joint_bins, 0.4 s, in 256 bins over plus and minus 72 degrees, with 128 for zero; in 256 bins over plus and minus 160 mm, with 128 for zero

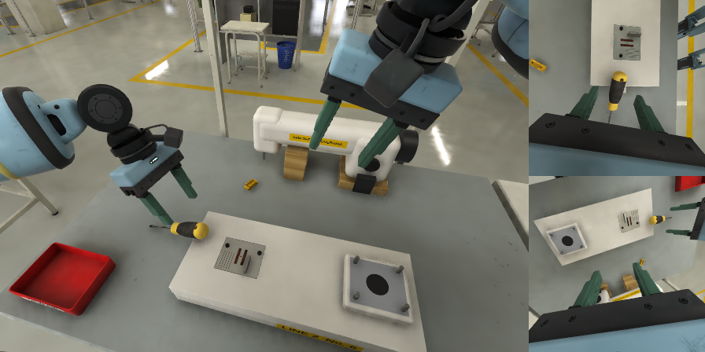R joints 123 30 -72 108 -76 96 -87, 423 -64 331, 12 22 -97, 17 96 23, 56. L joints 101 54 -80 104 108 -82 120, 451 207 143, -16 -39 -91, -94 34 3, 64. Torso joints 457. Base. Head 6 45. Camera 163 8 527, 71 7 -70, 10 -99 0

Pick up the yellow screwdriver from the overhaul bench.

128 128 128 128 128 128 128 130 125 133 127 130 124 131 125 148 128 128 128 128 128 128
